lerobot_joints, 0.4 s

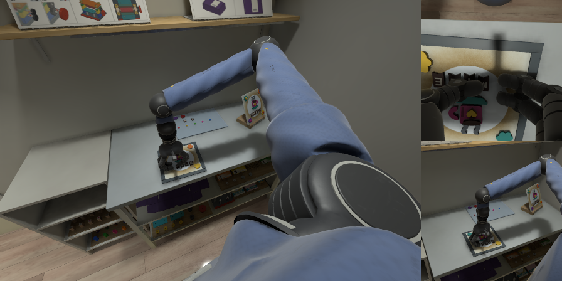R joints 99 48 -115 121 -70 -4 92, 625 -253 825, 0 3 -100, 37 93 3, 20, tips 0 -24 161, 15 18 161, -15 18 161. Torso joints 674. Camera 118 -61 1494, 54 -48 -69, -66 -75 0
{"j1.pos": 98.9, "j2.pos": 48.3, "j3.pos": -114.9, "j4.pos": 120.9, "j5.pos": -69.9, "j6.pos": -4.0, "j7.pos": 92.4, "grip.pos": 13, "thumb_x.pos": 0.0, "thumb_y.pos": -24.5, "thumb_z.pos": 161.3, "index_x.pos": 15.2, "index_y.pos": 17.9, "index_z.pos": 160.6, "middle_x.pos": -15.2, "middle_y.pos": 18.1, "middle_z.pos": 160.7, "t1.pos": 673.8}

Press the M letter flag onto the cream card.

{"j1.pos": 98.4, "j2.pos": 48.4, "j3.pos": -115.8, "j4.pos": 120.6, "j5.pos": -67.8, "j6.pos": -4.6, "j7.pos": 91.6, "grip.pos": 11, "thumb_x.pos": 0.0, "thumb_y.pos": -21.1, "thumb_z.pos": 158.5, "index_x.pos": 15.2, "index_y.pos": 18.0, "index_z.pos": 160.6, "middle_x.pos": -15.2, "middle_y.pos": 18.3, "middle_z.pos": 160.6, "t1.pos": 673.2}
